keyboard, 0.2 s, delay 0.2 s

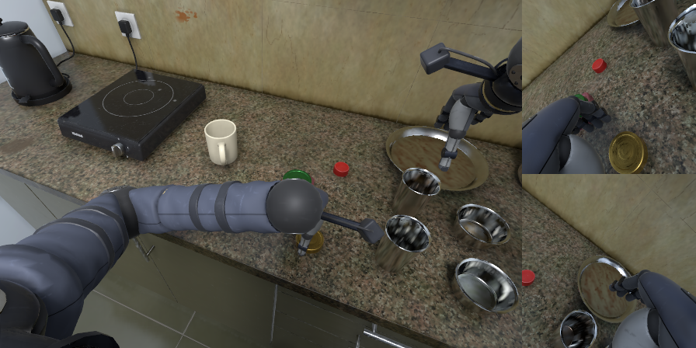R 319 320 382, 0 100 0, 38 0 93, 96, tips 15 -12 123, 21 106 124, 4 106 125, -13 107 122, -28 104 102. L 97 490 313, 1 100 0, -38 0 -93, 83, tips 15 3 124, 21 -96 125, 4 -96 125, -12 -96 122, -28 -97 106. Camera 533, 0 72 69, 100 0 0

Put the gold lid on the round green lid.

L> d2 f11 x12 thumb 0 -4 0 index 0 2 0 middle 0 1 0 little 0 3 1
